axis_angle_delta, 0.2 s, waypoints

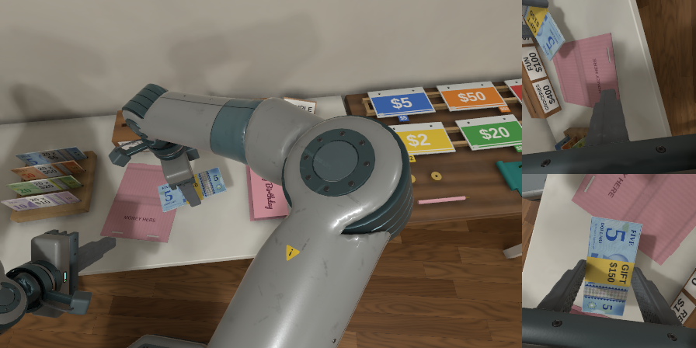R 606 -123 879, 0 0 -100, 87 49 0, 69. L 449 16 882, 59 2 -81, -81 -3 -59, 0. Base. Camera 320 -347 1487, 49 9 -87, 15 -99 -2

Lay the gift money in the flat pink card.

right position: -2.7 5.3 0.0; rotation: 0.01 0.02 -1.00 12.5; gripper: 6.4
left gripper: 0.1
base: 0.0 0.0 0.0
